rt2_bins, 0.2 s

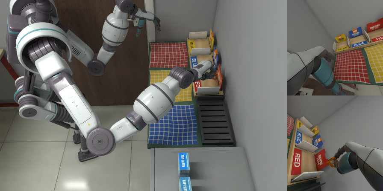R 790 -518 178, 54 -19 -82, 79 45 42, 0, tips 25 73 143, 31 99 156, 7 51 80. L 654 -28 202, 0 0 -100, -100 0 0, 119, tips 21 14 152, 30 -130 154, 6 -130 154. Base. Camera 192 -1179 1125, 20 59 -78, 91 -41 -8

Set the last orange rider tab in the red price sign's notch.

0 129 134 130 128 127 108 255 128 128 128 128 128 128 128 128 128 128 128 128 128 128 128 0 128 128 128 128 128 128 128 128 128 128 128 128
